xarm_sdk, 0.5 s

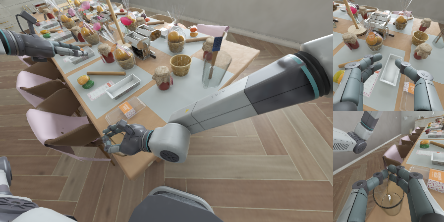R 349 283 874, -2 97 -26, 100 0 -9, 0, tips 0 -8 145, 12 7 146, -12 7 146. L 598 481 1010, 79 -21 -57, -26 -97 0, 28, tips 0 23 145, 12 -22 147, -12 -22 147. Camera 273 26 1211, 52 22 -83, 25 -96 -9
right.set_servo_cartesian([348.7, 283.3, 873.7, -160.8, -74.2, 71.5])
right.set_gripper_position(0)
right.move_thumb(0.0, -8.4, 144.7)
right.move_index(11.5, 6.6, 146.1)
right.move_middle(-11.5, 6.6, 146.3)
left.set_servo_cartesian([597.7, 480.8, 1010.3, -179.9, -55.0, -14.9])
left.set_gripper_position(187)
left.move_thumb(0.0, 23.0, 145.3)
left.move_index(11.5, -21.8, 146.5)
left.move_middle(-11.5, -21.9, 146.7)

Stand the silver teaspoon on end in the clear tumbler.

right.set_servo_cartesian([348.6, 283.3, 873.9, -160.7, -74.2, 71.5])
right.set_gripper_position(119)
right.move_thumb(0.0, -20.3, 144.7)
right.move_index(11.5, 18.5, 146.1)
right.move_middle(-11.5, 18.4, 146.3)
left.set_gripper_position(185)
left.move_thumb(0.0, 23.1, 145.3)
left.move_index(11.5, -21.7, 146.5)
left.move_middle(-11.5, -22.1, 146.7)
